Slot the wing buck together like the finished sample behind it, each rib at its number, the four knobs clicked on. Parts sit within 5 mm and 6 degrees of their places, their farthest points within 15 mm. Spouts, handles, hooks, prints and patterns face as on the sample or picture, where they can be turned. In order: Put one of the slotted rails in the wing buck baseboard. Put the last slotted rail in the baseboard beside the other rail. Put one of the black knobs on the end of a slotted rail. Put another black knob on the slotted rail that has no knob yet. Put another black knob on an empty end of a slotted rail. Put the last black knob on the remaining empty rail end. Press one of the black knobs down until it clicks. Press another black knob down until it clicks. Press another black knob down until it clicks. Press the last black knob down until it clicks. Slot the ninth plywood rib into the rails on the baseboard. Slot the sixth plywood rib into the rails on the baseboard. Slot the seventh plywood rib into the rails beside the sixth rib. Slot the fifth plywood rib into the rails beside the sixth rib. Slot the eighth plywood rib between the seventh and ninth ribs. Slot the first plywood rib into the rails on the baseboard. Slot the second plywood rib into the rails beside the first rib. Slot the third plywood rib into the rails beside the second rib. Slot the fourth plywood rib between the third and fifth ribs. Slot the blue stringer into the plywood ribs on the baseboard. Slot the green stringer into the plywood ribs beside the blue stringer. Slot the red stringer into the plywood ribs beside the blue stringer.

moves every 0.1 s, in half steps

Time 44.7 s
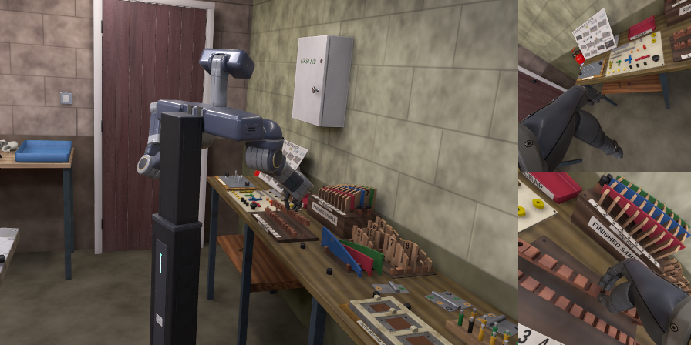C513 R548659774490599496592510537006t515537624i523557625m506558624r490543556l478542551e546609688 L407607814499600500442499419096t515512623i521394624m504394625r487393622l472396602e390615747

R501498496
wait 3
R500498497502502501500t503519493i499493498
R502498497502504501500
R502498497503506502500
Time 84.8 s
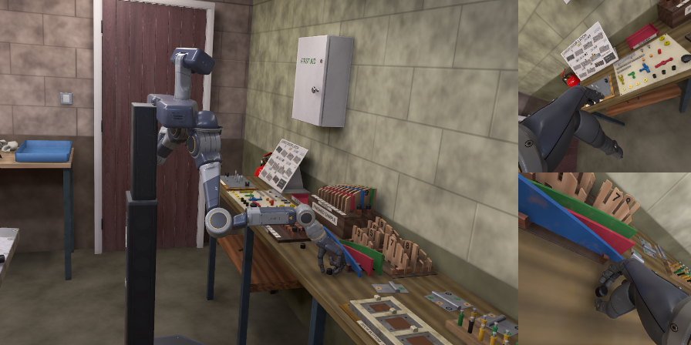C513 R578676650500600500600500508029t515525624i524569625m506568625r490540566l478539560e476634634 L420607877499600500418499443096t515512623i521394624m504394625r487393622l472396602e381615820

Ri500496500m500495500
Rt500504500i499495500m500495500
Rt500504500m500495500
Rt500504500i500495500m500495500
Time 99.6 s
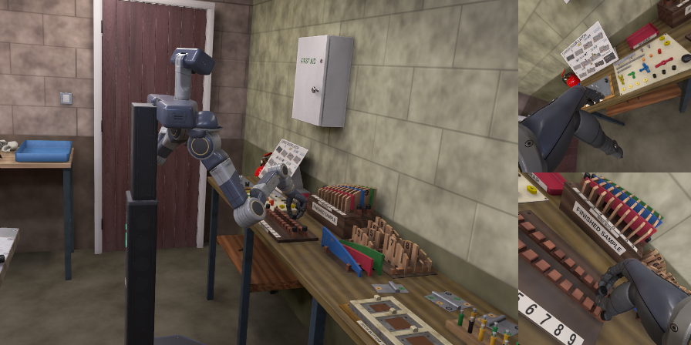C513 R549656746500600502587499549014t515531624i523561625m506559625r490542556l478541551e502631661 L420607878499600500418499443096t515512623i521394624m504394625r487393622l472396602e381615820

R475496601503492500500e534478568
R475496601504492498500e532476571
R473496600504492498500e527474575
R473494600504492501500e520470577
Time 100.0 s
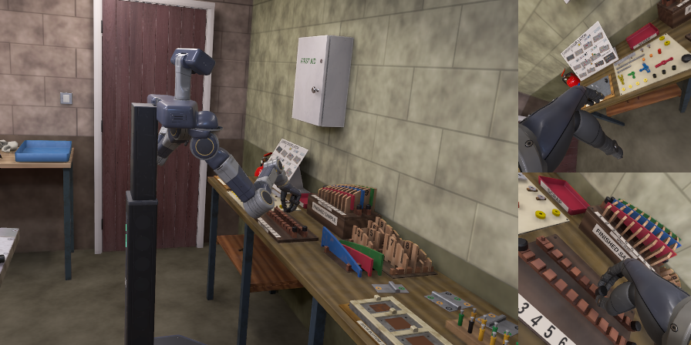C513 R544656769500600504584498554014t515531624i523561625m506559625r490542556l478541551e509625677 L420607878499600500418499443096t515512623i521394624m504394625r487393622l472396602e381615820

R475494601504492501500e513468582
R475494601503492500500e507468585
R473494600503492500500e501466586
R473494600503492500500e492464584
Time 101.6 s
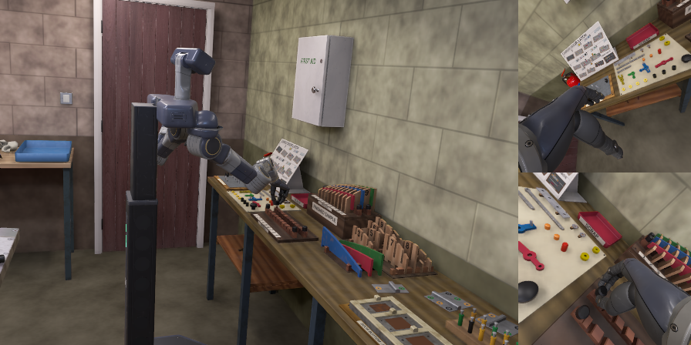C513 R533662813499600509577495563014t515531624i523561625m506559625r490542556l478541551e505612712 L420607878499600500418499443096t515512623i521394624m504394625r487393622l472396602e381615820

R500512497503500500500t500516495i499491497r500501500
R497512498
R498512496
R500510497
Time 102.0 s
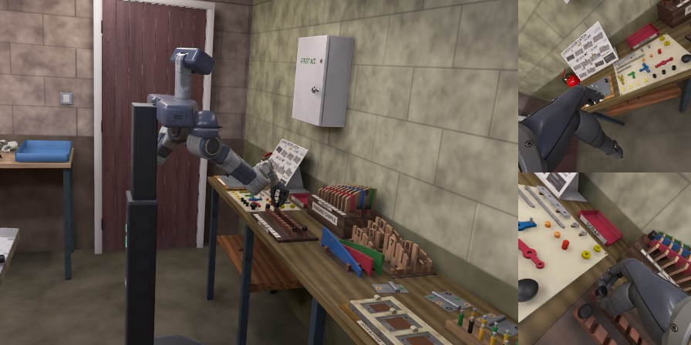C513 R533665813499600509577495563014t515531624i524560625m506559625r490543556l478541551e505613712 L420607878499600500418499443096t515512623i521394624m504394625r487393622l472396602e381615820

R500506497
hold
hold
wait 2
Rt501508498i499496499m500496499
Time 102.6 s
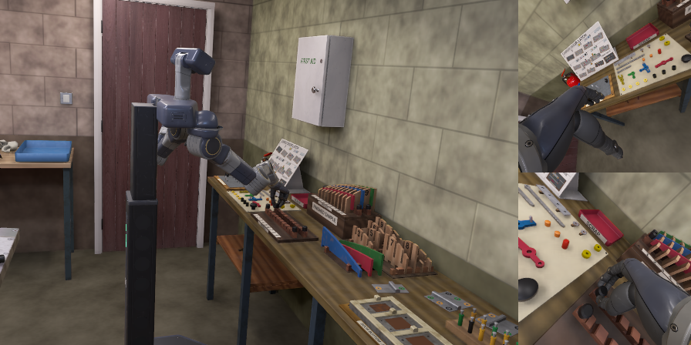C513 R533666813499600509577495563014t514531624i524560625m506559625r490543556l478541551e504613712 L420607878499600500418499443096t515512623i521394624m504394625r487393622l472396602e381615820

Rt500499500i500499500m500499500
Rt500498500i500502500m500501500
Rt500498500i500503500m500503500
Rt500497500i500504500m500504500
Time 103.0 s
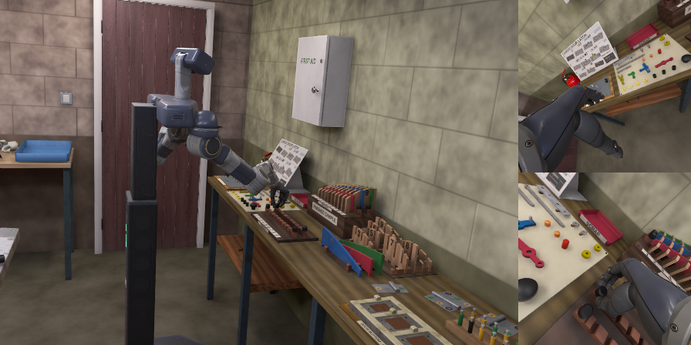C513 R533666813499600509577495563018t514529624i524562625m506561626r490543556l478541551e505613712 L420607878499600500418499443096t515512623i521394624m504394625r487393622l472396602e381615820

Rt500493500i500508500m500510500r500499502l500499501
Rt500495500m500508500r500497503l500499504
Rr500498506l500499503
Rr500499504l501499505
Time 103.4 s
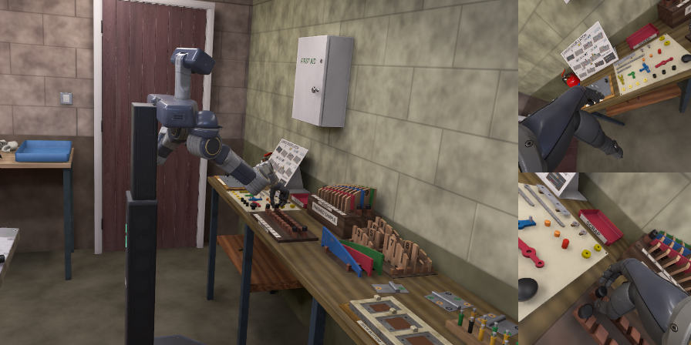C513 R533666813499600509577495563032t514523624i524570625m506570626r490540559l478540554e504614712 L420607878499600500418499443096t515512623i521394624m504394625r487393622l472396602e381615820

Rr500500503l501499504
Rr500500502l501499504
Rr500500502l500500502
Rr500500502l500500502
Rr500500502
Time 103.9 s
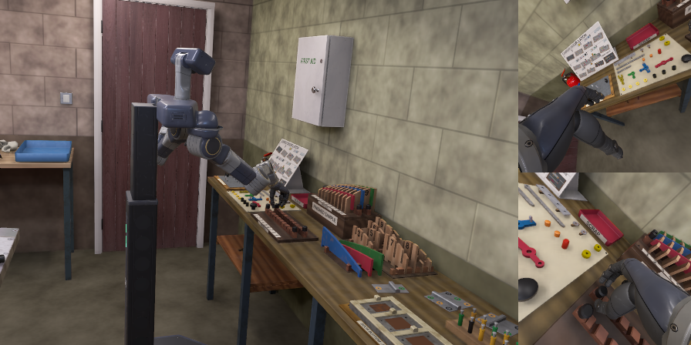C513 R533666813499600509577495563032t514523624i524570625m506570626r490540564l478539559e504614712 L420607878499600500418499443096t515512623i521394624m504394625r487393622l472396602e381615820

Rr500500502
R498488499
R497472498501500498500
R498466496503502492500
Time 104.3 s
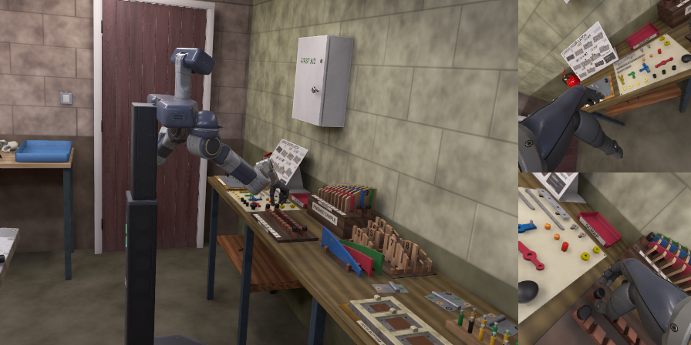C513 R533662813500599510577493563032t514523624i524570625m506570626r490540566l478539560e505613712 L420607878499600500418499443096t515512623i521394624m504394625r487393622l472396602e381615820

R496474495506506485500
R496482495508508479500
R495482496510508477500
R495484496510508477500
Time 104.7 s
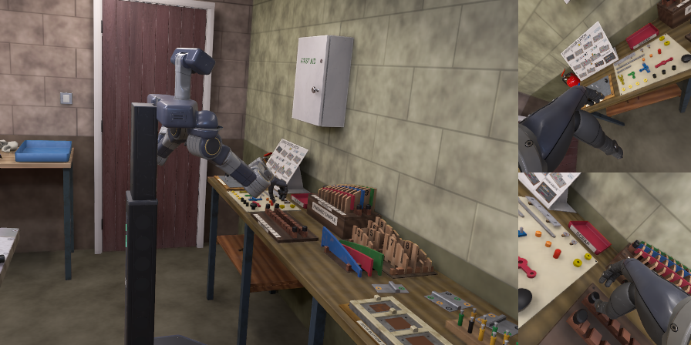C513 R533658813516597516578477558032t514523624i524570625m506570626r490540566l478539560e505615710 L420607878499600500418499443096t515512623i521394624m504394625r487393622l472396602e381615820

R495486496510508480500e498504499
R495488496506506485500
R497492498503504490500
R497496498502502494500
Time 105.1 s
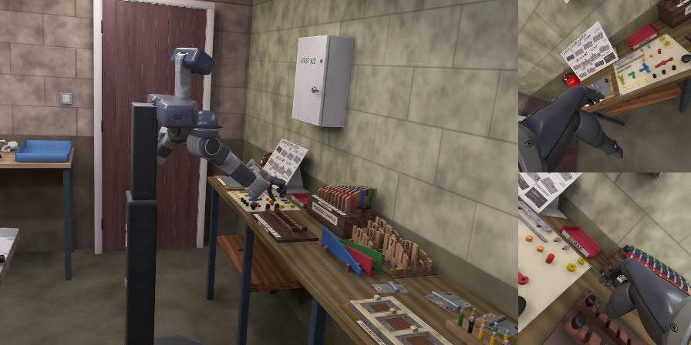C513 R533656813527594519578467553032t514523624i524570625m506570626r490540566l478539560e504616709 L420607878499600500418499443096t515512623i521394624m504394625r487393622l472396602e381615820

hold
hold
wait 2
Rt505502501i500504500m500501500
Rt528515498i501523500m500512503r500499505l501500501
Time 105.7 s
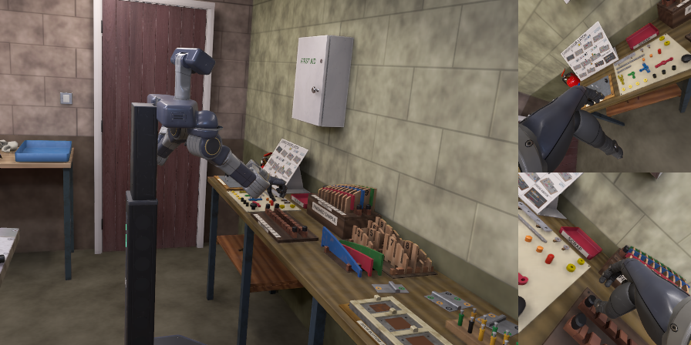C513 R533656813527594519578467553033t517524625i524573626m506571626r490540566l478539560e504616709 L420607878499600500418499443096t515512623i521394624m504394625r487393622l472396602e381615820

Rt548535486i502546492m500542501r498509535l500500516
Rt547553469i502562475m499560492r494551554l492522540
Rt521560457i501545476m498561478r493595532l482564536
Rt495549462m498537480r494589501l478580508
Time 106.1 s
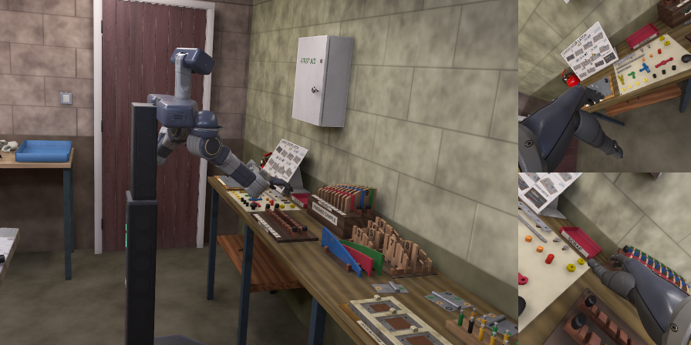C513 R533656813527594519578467553038t570584590i526636604m505638615r483609620l466579605e504616709 L420607878499600500418499443096t515512623i521394624m504394625r487393622l472396602e381615820

Rt487529477i500509491r499551482l486558487
Rt494510492i499501500m499503498r500515489l496523486
Rt497494506i493480517m499483510r501494504l500504497
Rt493478513i490446529m499430514r502457516l502485510
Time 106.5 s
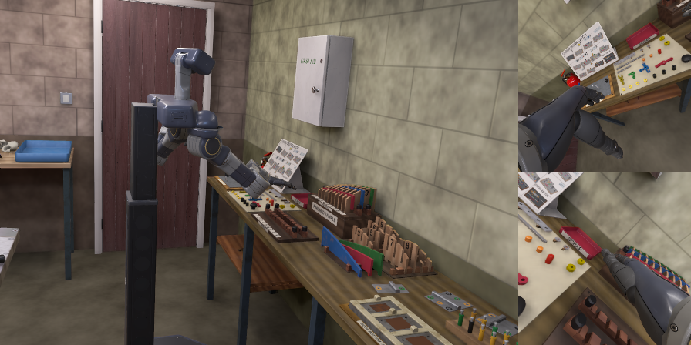C513 R533656813527594519578467553019t559598580i522629611m504635616r483633608l458618589e504616709 L420607878499600500418499443096t515512623i521394624m504394625r487393622l472396602e381615820

Rt481464512i493420522m501403480r505414497l512442511
Rt470455501i498430507m502424458r506416460l518423481
Rt471463493i501460497m502466454r505449451l515441463
Rt481477493i500488498l510477464
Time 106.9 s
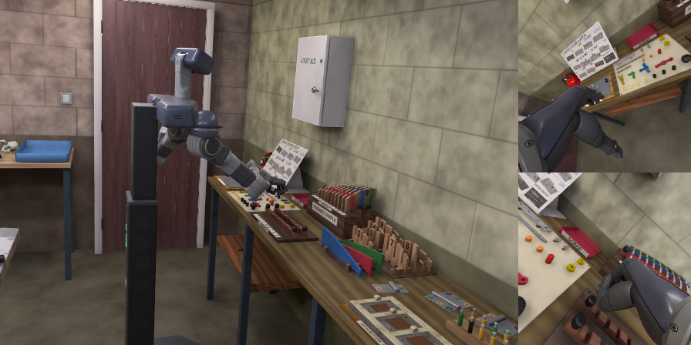C513 R533656813527594519578467553000t528550584i517552626m506545579r490540575l476539571e504616709 L420607878499600500418499443096t515512623i521394624m504394625r487393622l472396602e381615820

Rt492491496m501499492
Rt496496498i500497499m500500498r501500494l502500494
R500502497m500500499l500501496
R498512496i500496499r500501496
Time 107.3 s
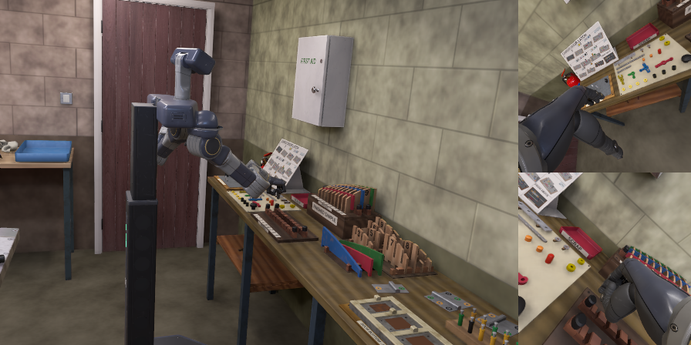C513 R533656813527594519578467553000t521544581i517549625m506544574r490540567l478539561e504616709 L420607878499600500418499443096t515512623i521394624m504394625r487393622l472396602e381615820

R495518496
R497516498
R500508497
hold
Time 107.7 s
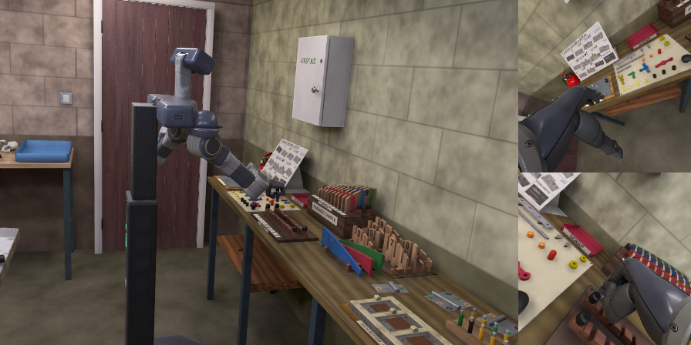C513 R533660813527594519578467553000t521544581i517548625m506544574r490541566l478539560e503617709 L420607878499600500418499443096t515512623i521394624m504394625r487393622l472396602e381615820

hold
R498498496
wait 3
R498506496
R499514494
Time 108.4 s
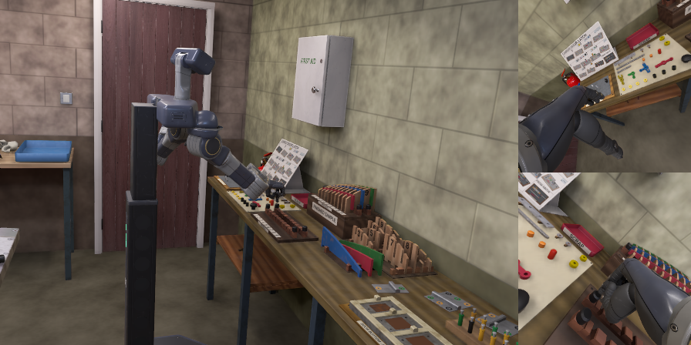C513 R533661812527594519578467553000t521544581i517548625m506544574r490541566l478539560e503618709 L420607878499600500418499443096t515512623i521394624m504394625r487393622l472396602e381615820

R498518493
R496518492
R494522491
R496530489497500500500
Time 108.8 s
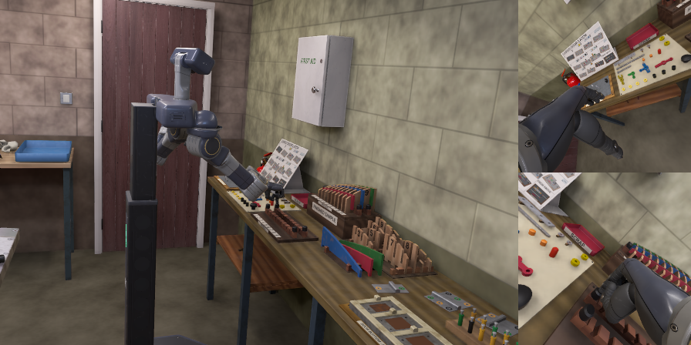C513 R532662812528594521577465553000t521544581i517551626m506544574r490541566l478539560e503619708 L420607877499600500418499443096t515512623i521394624m504394625r487393622l472396602e381615820

R498538489
R500546487i501495499
R500554487i501495498
R500560487i501493498
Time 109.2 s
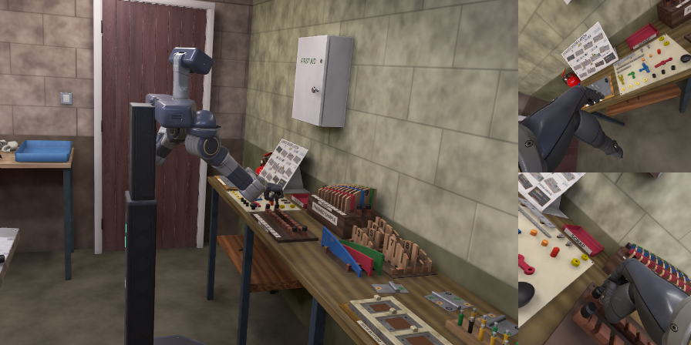C513 R531663812530593522576463553000t521544581i516554626m506544574r490541566l478539560e502620707 L419607877500600500418500443096t515512623i521394624m504394625r487393622l472396602e381615820

Ri502491497
R506558489i502489497
R509542494i502487496
R510526497i502486496
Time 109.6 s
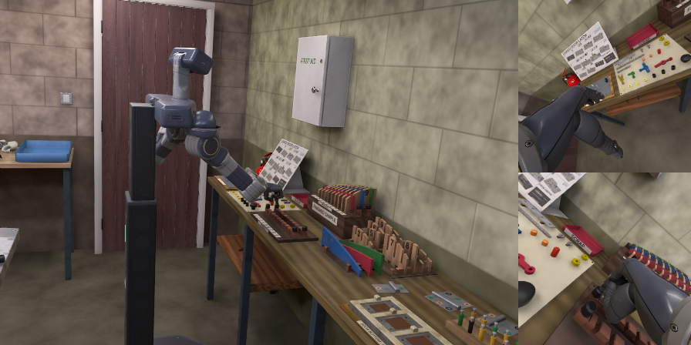C513 R531663812530593522576463553000t521544581i516553626m506544574r490541566l478539560e502620707 L419607877500600500418500443096t515512623i521394624m504394625r487393622l472396602e381615820

R510506500i502486495e506488509
R507488500e510484510
R503478500
R497470498i501495498
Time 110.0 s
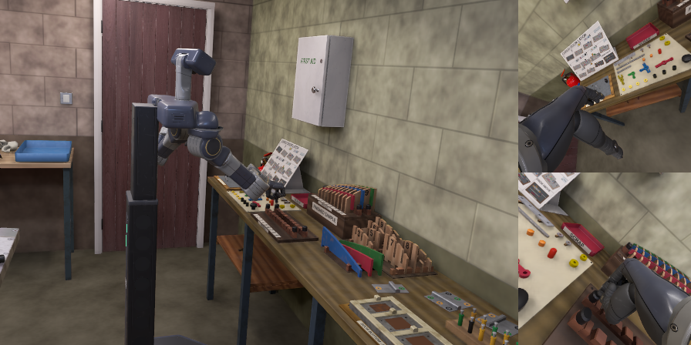C513 R533660813528594519578467554000t521543581i518543623m506544574r490541566l478539560e504618709 L421607878499600500418499443096t515512623i521394624m504394625r487393622l472396602e381615820

R495478496i500500501
Ri500502501
R500498497i499503501
Ri499505502
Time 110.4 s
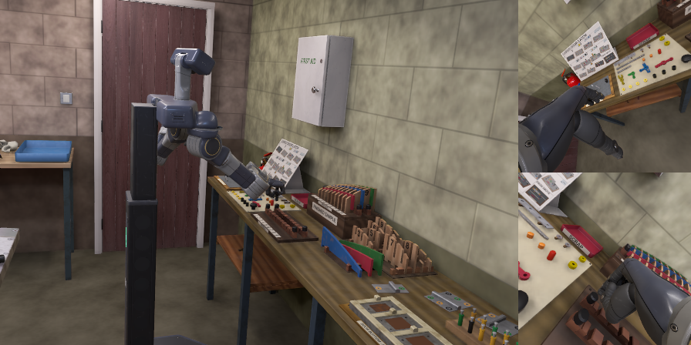C513 R533658812528594519578467554000t521544581i518545624m506544574r490541566l478539560e504617709 L420607878499600500418499443096t515512623i521394624m504394625r487393622l472396602e381615820

hold
Ri500502501
Ri500501500
hold
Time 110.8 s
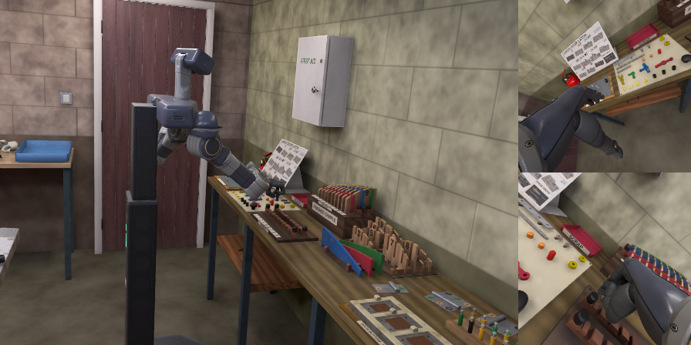C513 R533658812528594519578467554000t521544581i518547624m506544574r490541566l478539560e504617709 L420607878499600500418499443096t515512623i521394624m504394625r487393622l472396602e381615820

R497500498
R485502494i500499500
R470502487
R460502483i500499500
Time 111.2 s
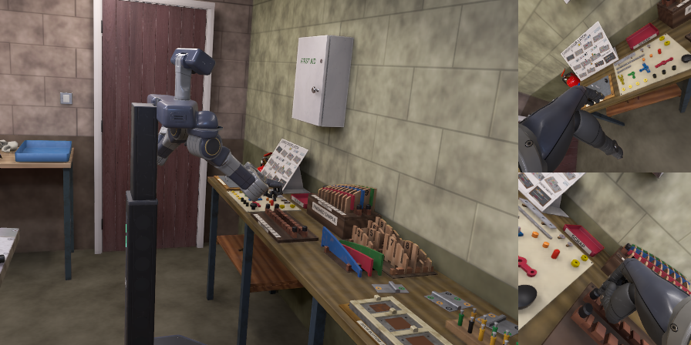C513 R528659811528594519578467554000t521544581i517547624m506544574r490541566l478539560e503619708 L420607878499600500418499443096t515512623i521394624m504394625r487393622l472396602e381615820

R456504482i500501500
R464504485
R474504488
Ri500502501
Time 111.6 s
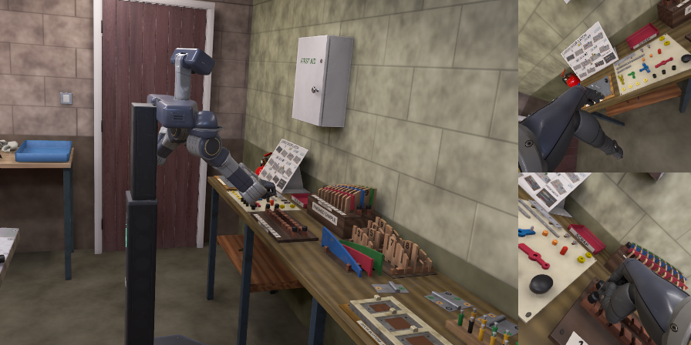C513 R521660808528594519578467554000t521544581i518546624m506544574r490541566l478539560e501622706 L420607878499600500418499443096t515512623i521394624m504394625r487393622l472396602e381615820

R495500496i500502501
hold
Ri499501500
hold
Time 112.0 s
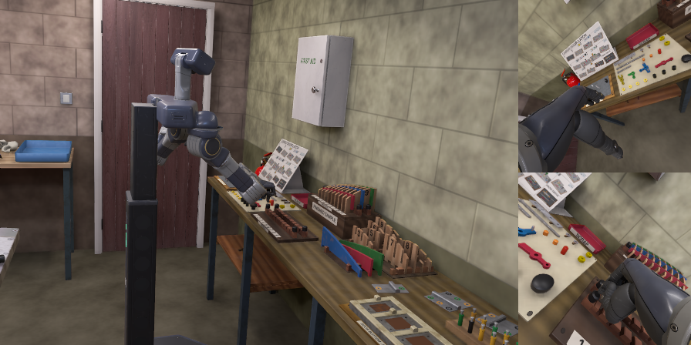C513 R521660808528594519578467554000t521544581i517547624m506544574r490541566l478539560e501622706 L420607878499600500418499443096t515512623i521394624m504394625r487393622l472396602e381615820

hold
R500506497
R498514496i500499500
R496518495i500500501e500500500
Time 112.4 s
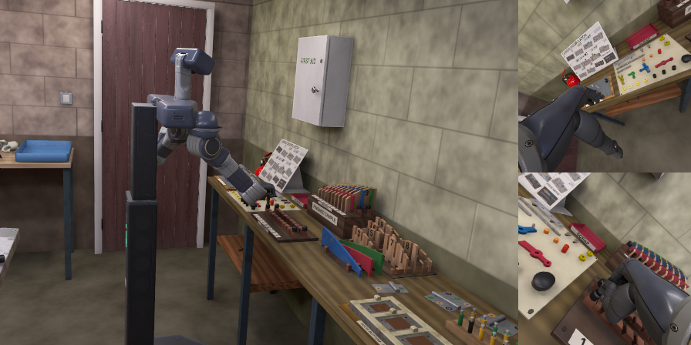C513 R521662808528594519578467554000t521544581i517548625m506544574r490541566l478539560e501623706 L420607878499600500418499443096t515512623i521394624m504394625r487393622l472396602e381615820

R496518495
R496524492
R496532492
R498538489i500499500
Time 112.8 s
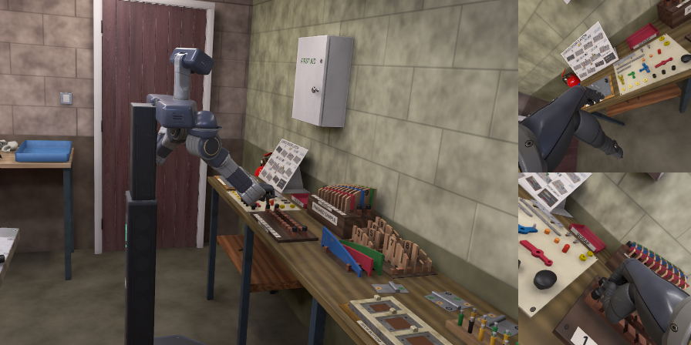C513 R521663808529593521577464553000t521544581i517550625m506544574r490541566l478539560e501623705 L420607877499600500418500443096t515512623i521394624m504394625r487393622l472396602e381615820

R498546489498500503500
R498554489
R501560488i501495499
R503560490
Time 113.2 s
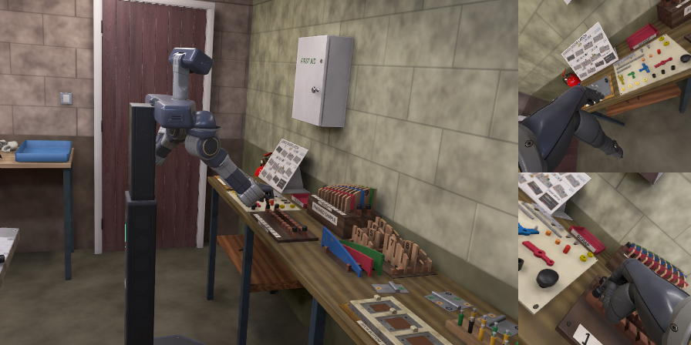C513 R519663807530592523576462553000t521544581i516554626m506544574r490541566l478539560e500624704 L419607877500600500418500443096t515512623i521394624m504394625r487393622l472396602e381615820

R506556492i501493498
R508542496i502491497
R510526500i502490497
R510506503i502489497
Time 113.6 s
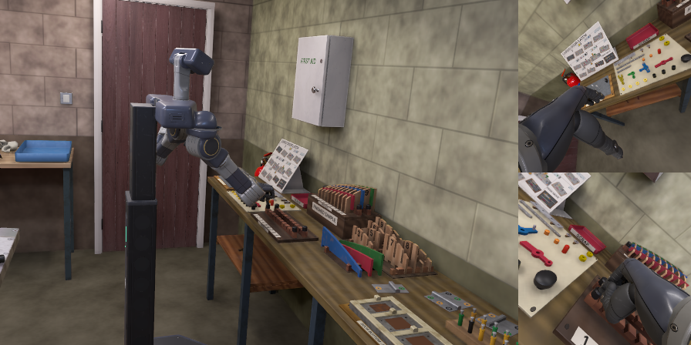C513 R521662808529593521577464553000t521544581i517548625m506544574r490541566l478539560e501624705 L420607877499600500418499443096t515512623i521394624m504394625r487393622l472396602e381615820

R505488504
R499478502e508484509
R497472498i500499499
R498480496i499502501
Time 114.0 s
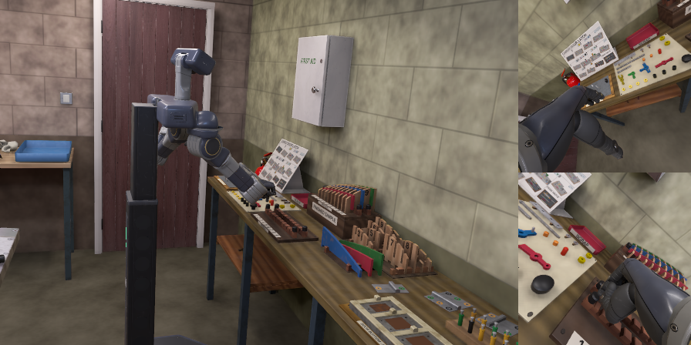C513 R521659808527594519577466554000t521544581i518543622m506544574r490541566l478539560e502622706 L420607878499600500418499443096t515512623i521394624m504394625r487393622l472396602e381615820

Ri499505502
Ri499503501
Ri500502501
hold
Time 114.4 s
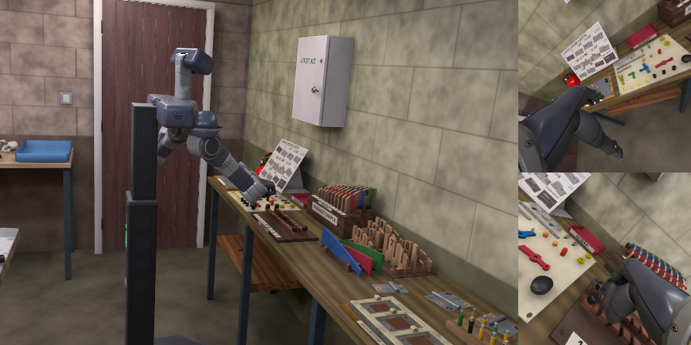C513 R521658809527594519577467554000t521544581i518546624m506544574r490541566l478539560e502621706 L420607878499600500418499443096t515512623i521394624m504394625r487393622l472396602e381615820

R498498496
hold
hold
hold
hold
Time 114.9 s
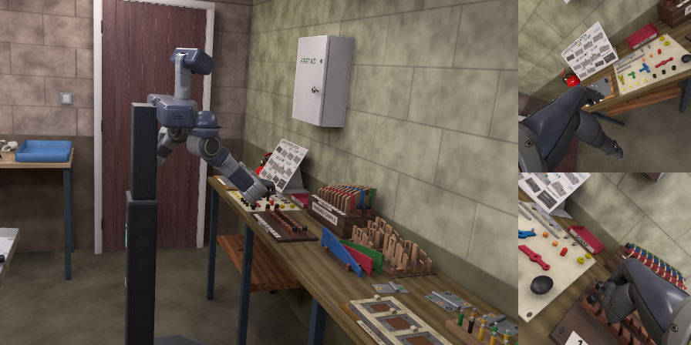C513 R521658808527594519577467554000t521544581i518547624m506544574r490541566l478539560e502621706 L420607878499600500418499443096t515512623i521394624m504394625r487393622l472396602e381615820

R504484485
R510472467500502500500
R521478436500504500500
R531492408500506500500e513526422
